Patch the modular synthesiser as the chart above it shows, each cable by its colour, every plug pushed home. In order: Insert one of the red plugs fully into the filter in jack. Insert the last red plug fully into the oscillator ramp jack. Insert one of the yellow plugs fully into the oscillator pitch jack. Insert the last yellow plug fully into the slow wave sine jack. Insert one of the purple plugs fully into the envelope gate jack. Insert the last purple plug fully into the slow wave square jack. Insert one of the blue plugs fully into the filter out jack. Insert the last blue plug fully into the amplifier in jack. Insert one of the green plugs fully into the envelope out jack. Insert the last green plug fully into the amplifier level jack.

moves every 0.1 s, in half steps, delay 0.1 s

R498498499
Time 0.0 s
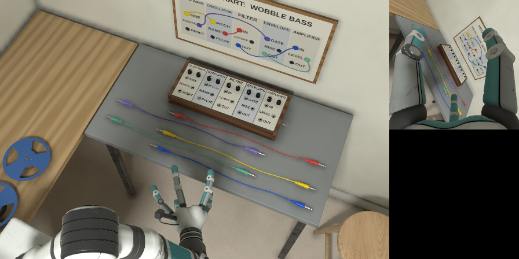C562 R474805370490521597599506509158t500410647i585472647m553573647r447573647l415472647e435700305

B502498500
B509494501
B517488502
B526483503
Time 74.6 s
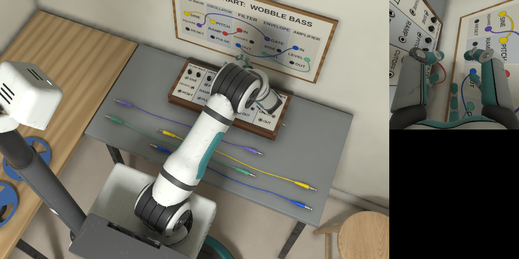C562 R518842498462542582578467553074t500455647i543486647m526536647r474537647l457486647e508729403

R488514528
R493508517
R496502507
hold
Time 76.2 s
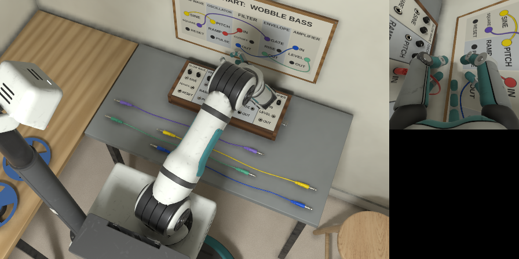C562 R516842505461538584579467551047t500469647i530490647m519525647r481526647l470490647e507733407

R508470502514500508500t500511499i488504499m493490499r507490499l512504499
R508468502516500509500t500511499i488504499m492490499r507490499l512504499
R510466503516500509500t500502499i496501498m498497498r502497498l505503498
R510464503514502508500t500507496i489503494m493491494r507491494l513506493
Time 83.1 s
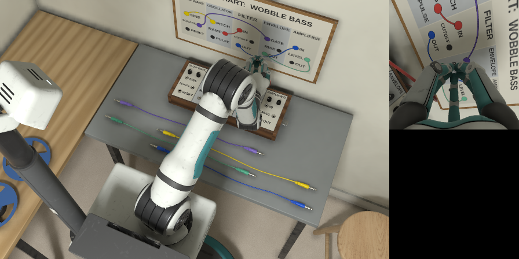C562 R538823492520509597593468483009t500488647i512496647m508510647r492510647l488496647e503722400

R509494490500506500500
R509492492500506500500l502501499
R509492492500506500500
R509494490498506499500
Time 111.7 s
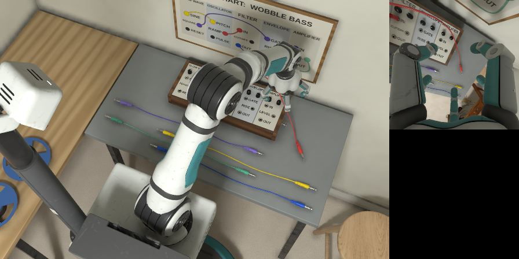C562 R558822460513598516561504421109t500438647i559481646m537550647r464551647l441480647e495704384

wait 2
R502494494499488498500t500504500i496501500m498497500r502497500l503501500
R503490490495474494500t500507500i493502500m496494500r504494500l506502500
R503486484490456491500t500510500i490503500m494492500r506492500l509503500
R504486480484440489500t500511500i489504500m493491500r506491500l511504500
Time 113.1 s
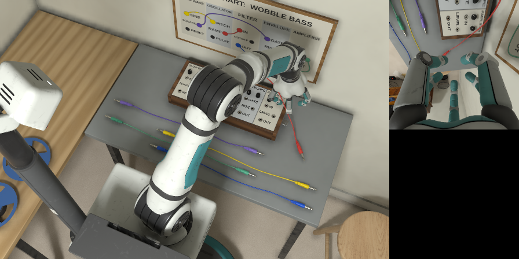C562 R561820449514599502597485520050t500467647i532490647m519527647r480527647l468490647e495703382

R507512477479434500500t500503500i497501500m499498500r502498500l503501500
R506514479479432502500t500504499i494502499m496495498r504494498l507502498
R506516481478432504500t500501500i501500500m500500501r500499500l501500500
R506518481477432506500i500500501m500500501r500500501l500500501
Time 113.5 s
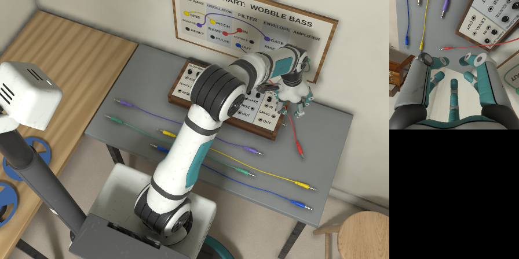C562 R563823444514599494575493566042t500471646i528491646m517524646r483524646l473491646e497705384

R505518483477432508500t500505498i494502498m497495498r504495498l506502498
R505518485479434508500t500500501i501500501m500500501r500501501l499500501
R504520487478434510500t500499501i500500501m501501501
R503522488478434512500
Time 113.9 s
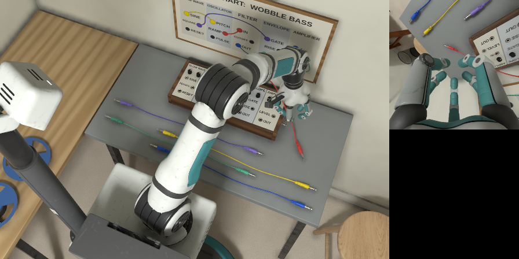C562 R564827440514598485533510594035t500474645i525492645m515521645r486520645l477492645e499708387

R503522488478434512500
R503522490479434515500
R503522490478434517500
R503522490478434517500
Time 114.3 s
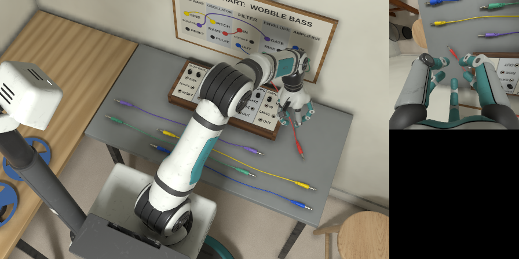C562 R565832438513596476483526595041t500471647i527491647m517523647r484523647l473491647e502712390

R500524492478434517500
R502524492478434518500
R502524492477436520500
R502524492479436523500
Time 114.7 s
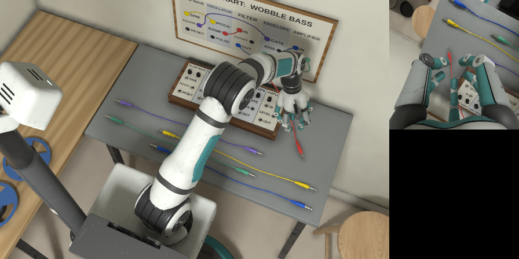C562 R566837436514593467437534569042t500471647i527491647m517523647r484523647l473491647e504717395

R502522492479436523500
R502524492479438523500
R502524494478438525500
R502524494477438527500
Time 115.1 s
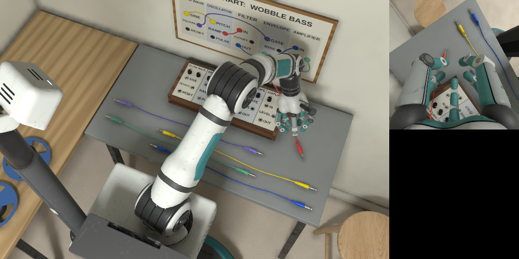C562 R567843435516590459408528526042t500471647i527491647m517523647r484523647l473491647e506722399

R502524494475438528500
R502524494475440528500
R502524492477440529500
R500524492476442531500
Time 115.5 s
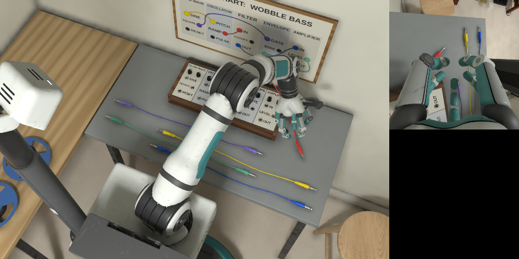C562 R567848434518585451403508478042t500471647i527491647m517523647r484523647l473491647e508728403

R502524494476442532500
R502524494476444532500
R502520494479454527500
R501514496485466521500
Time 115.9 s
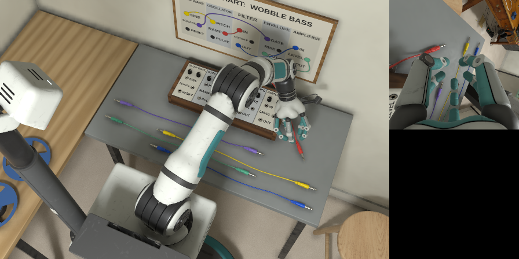C562 R568854433520580444422478441042t500471647i527491647m517523647r484523647l473491647e509735407

R499508496490478512500
R499504496494488507500
hold
R501500498
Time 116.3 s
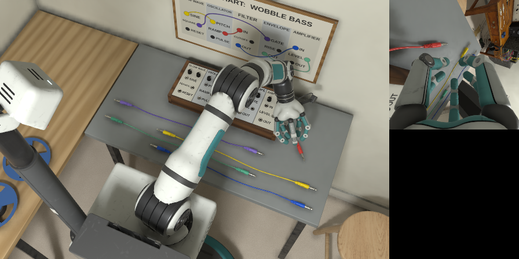C562 R568856432522578441438465430042t500471647i527491647m517523647r484523647l473491647e509738408

hold
hold
hold
R515512498
R530532498
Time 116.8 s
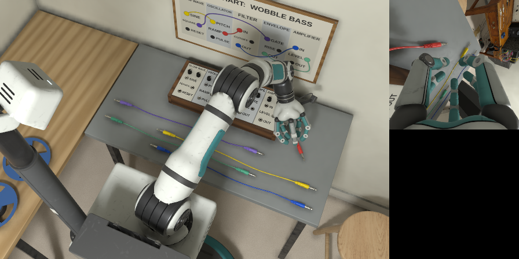C562 R568856432522578441438464430042t500471647i527491647m517523647r484523647l473491647e509738408

R540556497498500501500
R538570499
R523566499
R509550498
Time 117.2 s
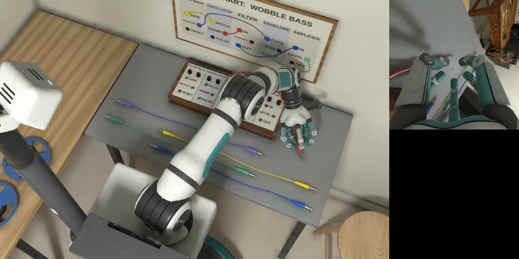C562 R576869432521577440438463431042t500471647i527491647m517523647r484523647l473491647e514751410

R501532498
R499518498
R500506500
hold
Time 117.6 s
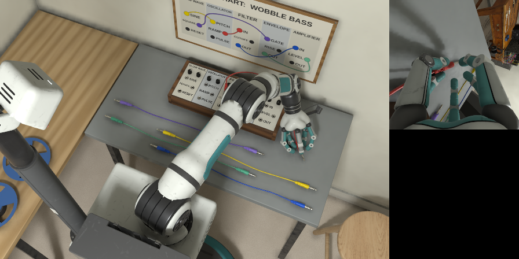C562 R577876432521577440438463431042t500471647i527491647m517523647r484523647l473491647e516758411

hold
hold
R499504498t500504500i496501500m497497500r502497500l504501500
R498508499t500507500i493502500m495494500r504494500l507502500
R498510499t500510500i490503500m494491500r506491500l510503500
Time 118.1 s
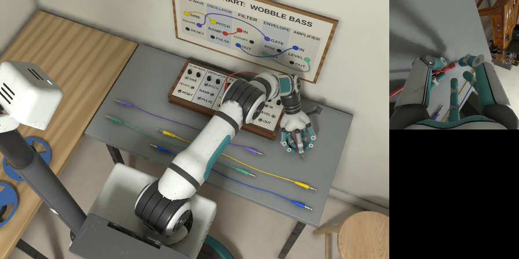C562 R577877432521577440438463431039t500473647i526492647m516522647r484522647l474492647e516758411

R498508499t500511500i489504500m493490500r507490500l511503500
Rt500501499i493502499m496494499r504494499l501500499
Rt500506495i492502494m495493494r505493494l508499495
R501500496t500512491i486504489m491488489r508489489l516500489
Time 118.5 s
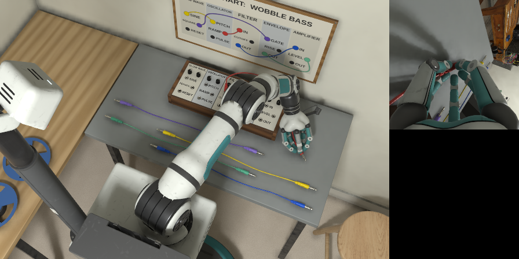C562 R576878432521577440438463431019t500479647i515495647m509513647r491513647l481497646e516760412

R501500498t500509494i492503493m495493493r505494493l512499493
Rt500505498i499501499m499499499r501499499l508495498
Rt500504498i500502500m499499499r501500500l508493497
Ri501501501m499500500r500501501l508493498
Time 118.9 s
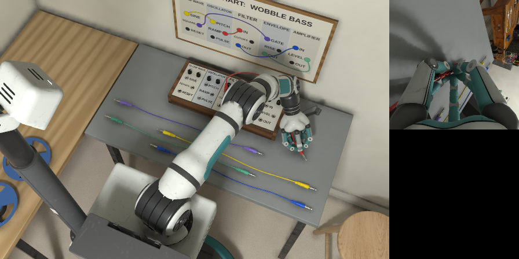C562 R576878432521577440438463431010t500482645i509495641m506509642r493508641l483499644e516760412

R499496498m499499499
R499488498l508493497
R501478496r501500499
R501464496
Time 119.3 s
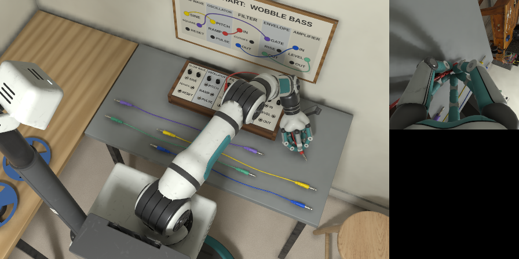C562 R576877432521577440438463431012t500481645i510495642m507509642r493509642l483498645e516759411

R499456496
R498446499
R499444498
R499452498t500507497l509493497
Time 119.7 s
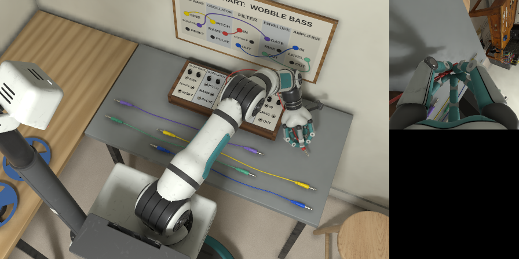C562 R577867432521577440438464431012t500481645i510495642m507509642r493509641l483498644e515752410

R499466498
R501482498
hold
R499498498
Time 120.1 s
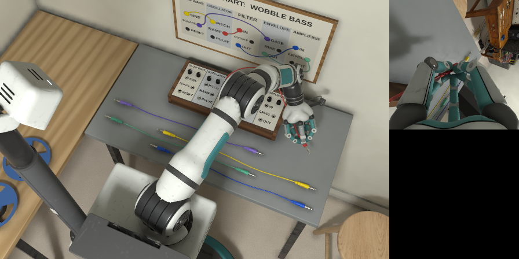C562 R577861432521577440438463431012t500481645i510495642m507509642r493509641l483498645e514746409

hold
R498494499501502498500
R494484505502504492500
R486470511505508483500
R474452517509512469500
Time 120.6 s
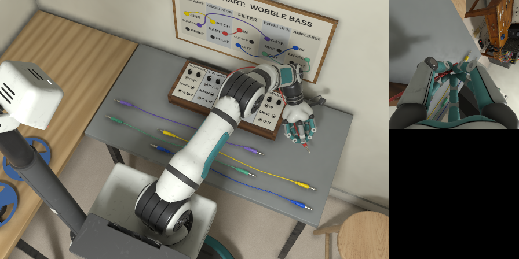C562 R576860432522577440436465431012t500481645i510495642m507509642r493509641l483498645e513745409

R462442524514516460500
R451444531519516458500t500508496i499502499r502499500l510492496
R441454537523516457500t500510495i496503497m497496497r503497498l513492494
R434466541527516458500t500511494i494503496m496494496r505495496l515493493
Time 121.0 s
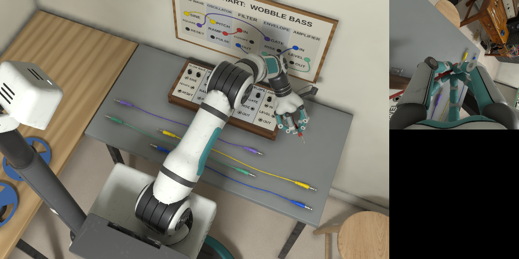C562 R569849438537575445423491437012t500481645i510495642m507509642r493509641l483498645e504733409

R431474544528514460500t500512493i492504494m494492494r506493494l518493491
R428478545532512462500t500513492i491504494m493491493r507492494l520493490
R428482545536512465500t500515491i490505492m493490492r508492493l522493488
R427484543540512470500
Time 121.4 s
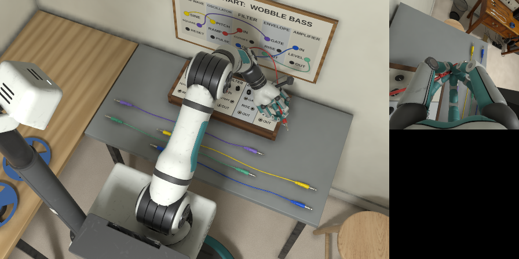C562 R555843448555571456420529447007t500482645i507495640m505507641r494505640l483498644e491725410

R429486543543510473500i491506493r507494494
R429488542545510476500t500510494i498504498m497497497r503499498l515491493
R431490542547510481500
R431490542548510485500t500511494m497498498r503500499
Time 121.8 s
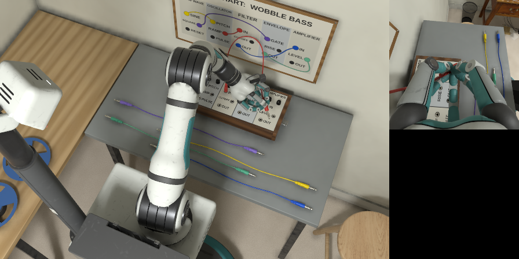C562 R540840458568569474427559466006t500483645i506494639m506506640r494504639l483498644e479719410

R432492540550512488500
R432494540550512492500t500512493i497505497m496496496r504498498l517491492
R434496541551512496500
R434498541552512499500t500511494i498504498m496496497r503499498l516491493
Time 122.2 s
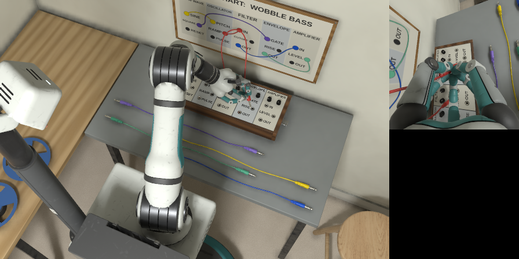C562 R525839469573568494432573497007t500483645i506495639m506507641r494505640l483498644e470716409

R434500541551512503500
R434504541550512507500i497504498m496496497r504498498l517491492
R436512541549514510500i498504499r503499499l516491493
R440526541548516514500t499512493i496505497m495494495r504497497l519491491
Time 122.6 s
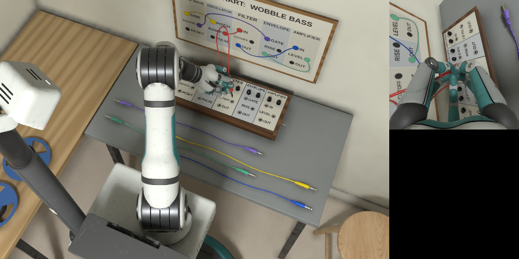C562 R510839479573567513433567530007t500483645i506495639m506507641r494505639l483498644e463715409

R447538537545516516500t499514492i493505495m494493494r506495495l521491489
R459544527537514515500t499515490i491506493m492491492r507494493l523492487
R470540518528512512500r507494494
R483526509518508510500t499514491
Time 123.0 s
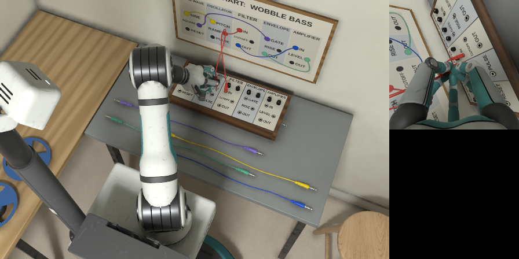C562 R498847488568568527432546557006t500483644i506495639m506506640r494504639l483498644e458720413

R493512504509504505500t499510494i495505496m495494495r505497496l520490490
R498502499503502503500t499508496i499504499m497497498r503500499l516491493
R501500498t499509495
Rt499510494l517491492
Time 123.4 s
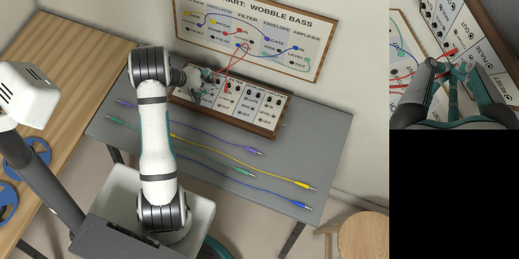C562 R495851489567568530433538563006t500483644i506495639m506506640r494504639l483498644e457722415

R501498498t499511494
hold
hold
hold
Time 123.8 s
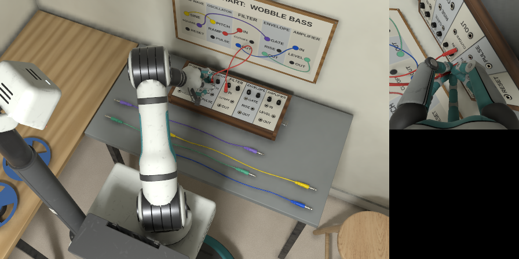C562 R495851490566569530433538563007t500483644i506495640m506507641r494505639l483498645e457722415

hold
R503498497
hold
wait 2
R501500496501500498500
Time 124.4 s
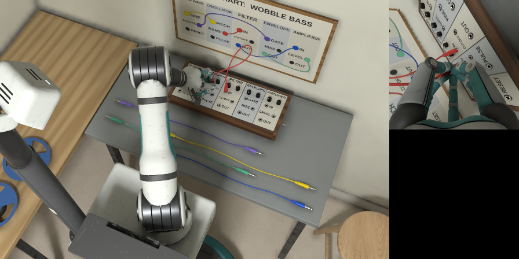C562 R496851489566569530433538563007t500483645i506495640m506507641r494505639l483498645e457722415

R500504494501498498500
R500508492501496498500
R500510492499498498500
R500510494499498498500
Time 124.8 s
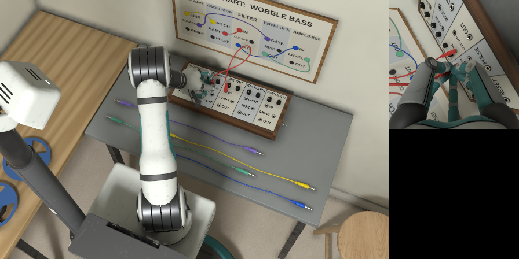C562 R496853489567568531432539562007t500483645i506495640m506507641r494505639l483498645e457723415

R500508494499498498500
R501508496501498498500
R502508499
R503508503
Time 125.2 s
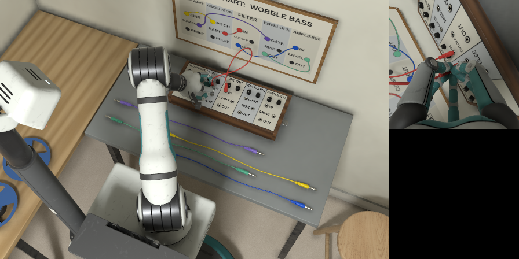C562 R496855488568567531432540561007t500483645i506495640m506507641r494505639l483498645e456725416

R504506501
R501506498
R499506496
R501506496t499510494l518492491
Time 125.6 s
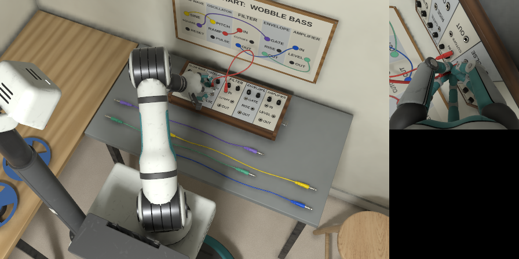C562 R496857489568567531432540561007t500483645i506495640m506507641r494505639l483498645e457726418

R501508496t499506496i502502501m499500499r501503501l513493494
R501508496t499505497i504502502m500501500r500504502l512493495
R501508498t499505497
R501510498t499506497i502502500m499499499
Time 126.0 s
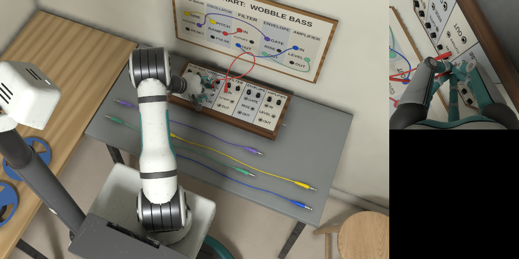C562 R496859489568567532432540561010t500482645i508495641m507509642r494507641l482497645e456727418

R501510496t499508496i498502498m497496497r502499499l515494493
Rt499510495i495503497m495494496r504496497l517495492
R501498498t499512494i493504495m494492494r506494495l520495490
Rt499512494
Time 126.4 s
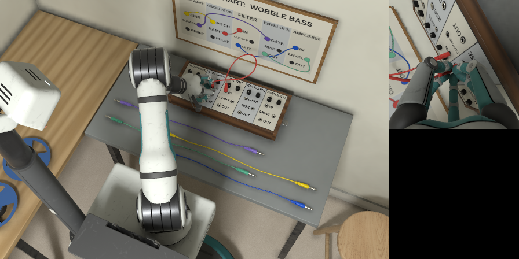C562 R496859489568566532432540562009t500482645i507496640m506508641r494506640l482497645e456728419

Rt499511494l520494490
R501500496t499511494r504498497
hold
hold
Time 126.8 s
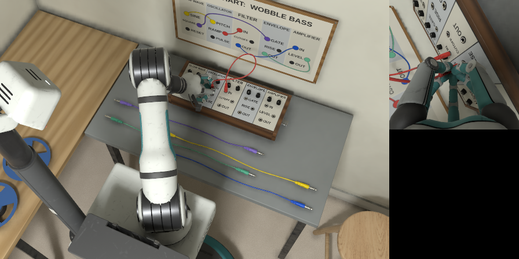C562 R496859489568566532432540561007t500483644i506496639m506508641r494504639l483497644e456728419

R503500497t499508496i496503498m496495497r503498498l514499493
Rt500502499i499501499m499499499r501500499l504499498
R507500498t500499500i501500500m500501500r500501500l500499500
R508500500498498501500m501501500r500501500l500499500
R509494498484488512500t500499500i502500500r500501500l500499500
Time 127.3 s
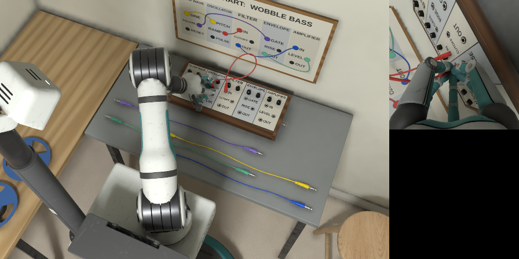C562 R496859489568566532432540561008t500482645i506495640m506509641r494505639l481498645e457728419

R511486499471478521500t500499500m500500499r499501500l500498500
R511482499470476524500t500498500i502500500m500501499r499501500l499498499
R509484498472476523500r499501500l499498500
R507484498475478520500l500499500
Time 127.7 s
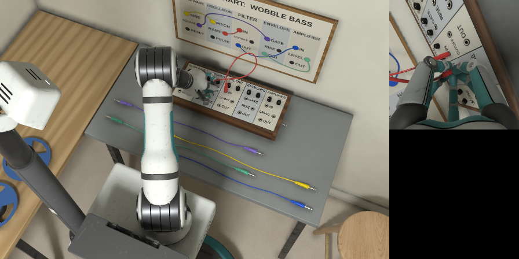C562 R497858489555579527421540545012t500480645i508495640m507510641r493506640l481497645e462723415

R506486500476480518500t500501500
R506486500478482518500t500501500
R504490499485486514500t500500501i504499502m502503502r498504502l499499500
hold
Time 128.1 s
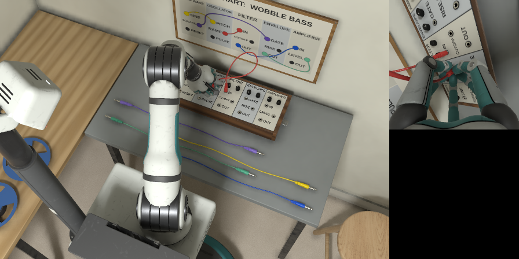C562 R498856489540590518410534526013t500480645i509495640m507510641r492507640l480496645e467720413

hold
Rt500498500i506499503m503504502r497505503l499499501
Rt500497501i508499504m504505503r497507504l498498502
Rt500501501i506500505m503503504r498506505l500498502
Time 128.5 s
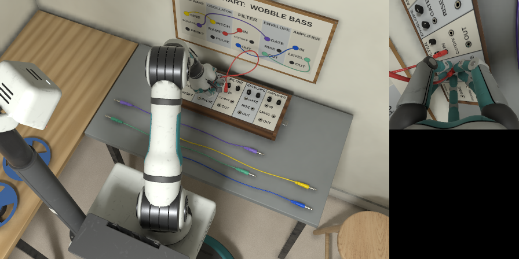C562 R498856489536592517408532522019t500479645i514494642m509513643r490511642l479495645e468719412

Rt500503501i502501503m501500503r500502503l503499501
Rt500504501i499501502m499498502r501499502l504501501
Rt500505500i496501500m497496500r502497500l505501500
Rt500505500i495501500m496496500r503496500l505502500
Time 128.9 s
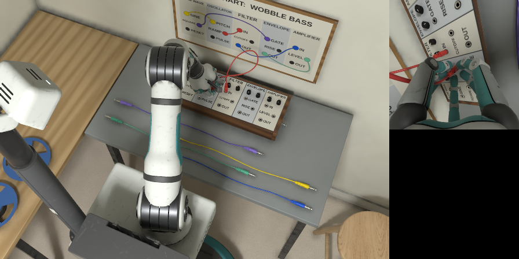C562 R498856489537592517408532522023t500481647i519494647m512516647r488516646l480494647e468719412

Rt500506500i495502500m496495500r503496500l506502500
Rt500505500i495502500m497496500r503496500l506502500
Rt500502500i495502500m497495500r503496500l506502500
Rt500499499i495502500m496495499r503495500l502500499
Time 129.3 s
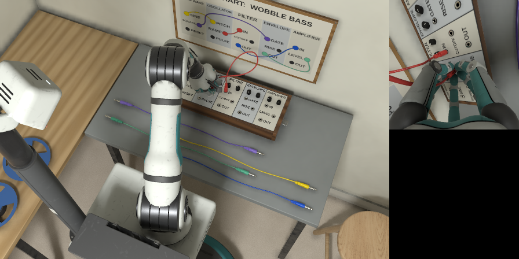C562 R498856489537592517408533522012t500486647i514496647m508511647r491512647l485495648e468719412

Ri494502499m499499499r500500499
Rt500503499i498501499m498497498r502498499l505502498
Rt500517491i480507485m486482485r513482485l524508485
Rt500528481i466511468m478469468r523470469l539513468
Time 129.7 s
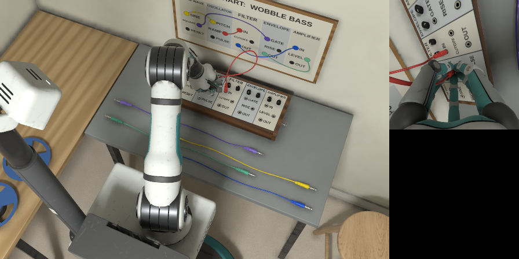C562 R498856489536592517408532522011t500485647i511496648m507510647r492511647l486495648e468719412

Rt500529478i463512464m476467463r524467464l540513462
Rm477468464r523468465l540513463
R502500499t500531475i462513460m475466458r525466459l543513457
R502504499498500499500t500534471i459514454m473464452r527463453l546514450
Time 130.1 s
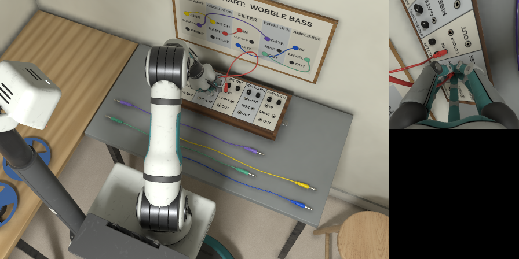C562 R498856489536592517408532522006t500489646i509497646m506508646r493509646l488497647e468719412

R502512499496500499500t500536467i457515447m472462445r528461446l548515443
R504518499494500500500
R505524497493500502500
R505526497493500502500
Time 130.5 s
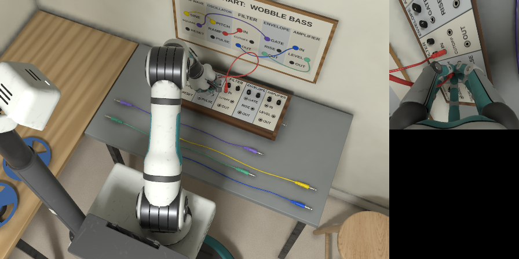C562 R498857489536592514408532521005t500489646i508497645m506508646r494509646l488497647e468721414

R505528497494500500500
R506534495
R506538495
R505528497
